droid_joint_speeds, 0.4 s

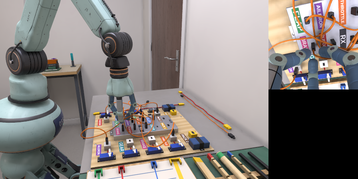R joints 37 22 113 8 39 -1, 344 -268 79, 0 0 -100, 75 -66 0, 14, tips 0 -13 147, 17 10 147, -11 6 147. Torso joints 270. Base. Camera 302 -831 367, 15 94 -31, 98 -17 -4

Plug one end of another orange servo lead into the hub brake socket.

[0.00, 0.00, 0.00, 0.00, 0.00, 0.00, 0.81, 0.000, 0.000, 0.000, 0.025, 0.015, 0.001, 0.000, 0.000, 0.000, 0.000, 0.000, 0.000, 0.000]
